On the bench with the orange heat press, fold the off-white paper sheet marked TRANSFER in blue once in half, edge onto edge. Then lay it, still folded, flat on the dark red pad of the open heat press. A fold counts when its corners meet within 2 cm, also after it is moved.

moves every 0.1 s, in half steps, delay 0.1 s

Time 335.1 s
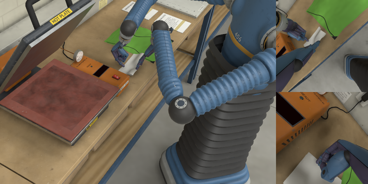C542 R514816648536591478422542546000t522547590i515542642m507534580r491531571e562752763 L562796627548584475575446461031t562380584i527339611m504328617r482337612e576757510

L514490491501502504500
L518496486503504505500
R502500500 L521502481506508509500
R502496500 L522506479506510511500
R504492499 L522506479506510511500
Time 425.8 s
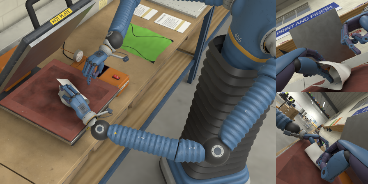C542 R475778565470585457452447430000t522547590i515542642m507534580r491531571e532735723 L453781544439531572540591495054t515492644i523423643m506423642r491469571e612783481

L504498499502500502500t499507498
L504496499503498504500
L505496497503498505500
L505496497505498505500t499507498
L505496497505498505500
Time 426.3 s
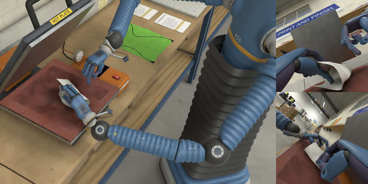C542 R475778565470585457452447430000t522547590i515542642m507534580r491531571e532735723 L453781544437528573538593497056t515494644i523423643m506423642r491469571e613786483

L506494499505498505500
L506494499505498505500
L506494499505498505500
L505494497505498505500
L507494496505498505500t500500499
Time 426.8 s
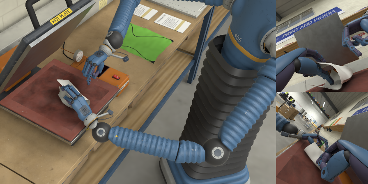C542 R475778565470585457452447430000t522547590i515542642m507534580r491531571e532735723 L454780543435522573534594502059t514497643i523423643m506423642r491469571e614789485

L507494496506498507500t500498500
hold
L504498499
hold
L502498500
hold
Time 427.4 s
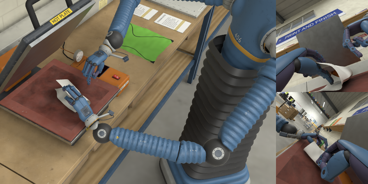C542 R475778565470585457452447430000t522547590i515542642m507534580r491531571e532735723 L455779542434519572532595504056t515494644i523423643m506423642r491469571e615791486

hold
L504494499
L507492496
L509488494
L511488492
L514490487502500502500
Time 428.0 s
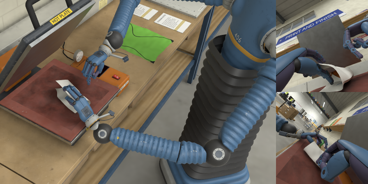C542 R474778565470585457452447430000t522547590i515542642m507534580r491531571e532735723 L456778541434518573531595505056t515494644i523423643m506423642r491469571e617791485

L519492484
L521494483502498502500
L521496483
L521498481501500504500
L520496479501500504500
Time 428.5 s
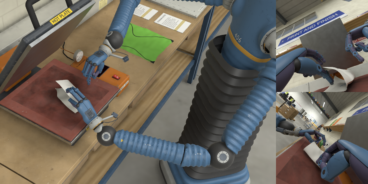C542 R475778565470585457452447430000t522547590i515542642m507534580r491531571e532735723 L459777538433517572530595507056t515494644i523423643m506423642r491469571e621793483

L522496479
L528494476
L533494471
L536494466
L538494466500502498500
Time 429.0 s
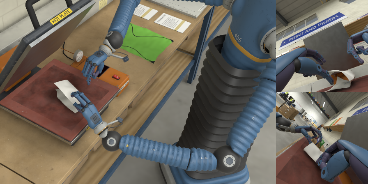C542 R475778565470585457452447430000t522547590i515542642m507534580r491531571e532735723 L467777530432515572529595507056t515494644i523423643m506423642r491469571e629793477

L540496465497502496500
L540492465
L539490463497502496500
L541486461492502493500
L544482458490504490500
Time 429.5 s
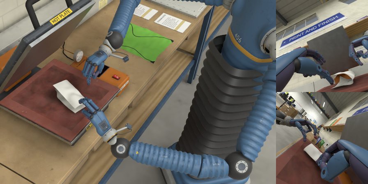C542 R475778565470585457452447430000t522547590i515542642m507534580r491531571e532735723 L476776521434518573531595505056t515494644i523423643m506423642r491469571e637790470

L546478458489506488500
L543478460489506488500
L528486476492502493500
hold
hold
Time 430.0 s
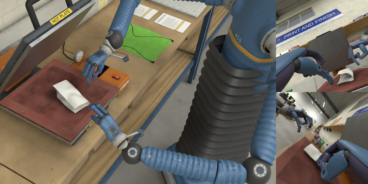C542 R475778564470585457452447430000t522547590i515542642m507534580r491531571e532735723 L486773511438530572540592496056t515494644i523423643m506423642r491469571e647778455

hold
hold
hold
L503494504
hold
hold
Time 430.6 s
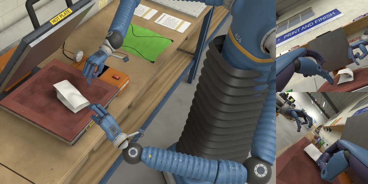C542 R475778564470585457452447430000t522547590i515542642m507534580r491531571e532735723 L486773511438530572540592496056t515494644i523423643m506423642r491469571e647777455

L501496504
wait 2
L479492470498496498500
L456488438497492496500
L447486423497490496500
L448490425497490496500
